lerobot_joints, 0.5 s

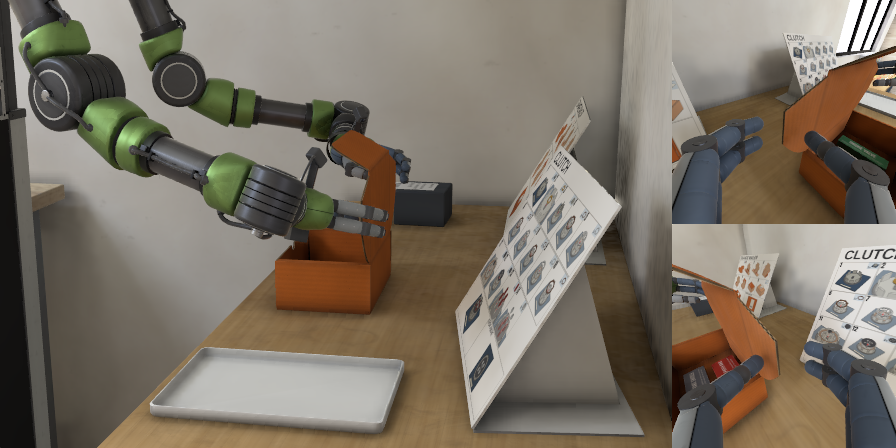R joints 19 23 53 69 -106 -11, 639 -172 1044, 60 74 -30, 79 -61 6, 44, tips 0 -31 145, 12 30 146, -12 30 147. L joints 20 12 68 74 -100 -4, 617 183 1048, 72 -63 -28, -67 -74 -5, 45, tips 0 31 145, 12 -31 147, -12 -31 146. Torso joints 825. Base. Camera 904 -1536 1367, -21 95 -23, 98 22 -1
{"right_j1.pos": 18.6, "right_j2.pos": 22.9, "right_j3.pos": 53.1, "right_j4.pos": 69.1, "right_j5.pos": -105.9, "right_j6.pos": -11.2, "right_grip.pos": 35, "right_thumb_x.pos": 0.0, "right_thumb_y.pos": -30.9, "right_thumb_z.pos": 145.0, "right_index_x.pos": 11.5, "right_index_y.pos": 30.1, "right_index_z.pos": 146.5, "right_middle_x.pos": -11.5, "right_middle_y.pos": 29.9, "right_middle_z.pos": 146.6, "left_j1.pos": 20.4, "left_j2.pos": 12.3, "left_j3.pos": 68.1, "left_j4.pos": 73.8, "left_j5.pos": -100.0, "left_j6.pos": -4.5, "left_grip.pos": 35, "left_thumb_x.pos": 0.0, "left_thumb_y.pos": 31.2, "left_thumb_z.pos": 145.4, "left_index_x.pos": 11.5, "left_index_y.pos": -30.6, "left_index_z.pos": 146.8, "left_middle_x.pos": -11.5, "left_middle_y.pos": -30.6, "left_middle_z.pos": 146.5, "t1.pos": 824.5, "forward.pos": 0.0, "left.pos": 0.0, "turn_left.pos": 0.0}

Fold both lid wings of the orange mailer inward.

{"right_j1.pos": 18.5, "right_j2.pos": 23.8, "right_j3.pos": 50.9, "right_j4.pos": 71.0, "right_j5.pos": -105.5, "right_j6.pos": -11.6, "right_grip.pos": 35, "right_thumb_x.pos": 0.0, "right_thumb_y.pos": -31.1, "right_thumb_z.pos": 145.0, "right_index_x.pos": 11.5, "right_index_y.pos": 30.9, "right_index_z.pos": 146.2, "right_middle_x.pos": -11.5, "right_middle_y.pos": 30.2, "right_middle_z.pos": 146.7, "left_j1.pos": 20.4, "left_j2.pos": 14.1, "left_j3.pos": 65.5, "left_j4.pos": 73.7, "left_j5.pos": -101.5, "left_j6.pos": -5.0, "left_grip.pos": 36, "left_thumb_x.pos": 0.0, "left_thumb_y.pos": 30.4, "left_thumb_z.pos": 145.7, "left_index_x.pos": 11.5, "left_index_y.pos": -30.5, "left_index_z.pos": 146.9, "left_middle_x.pos": -11.5, "left_middle_y.pos": -31.1, "left_middle_z.pos": 146.7, "t1.pos": 824.5, "forward.pos": 0.1, "left.pos": 0.1, "turn_left.pos": 0.0}
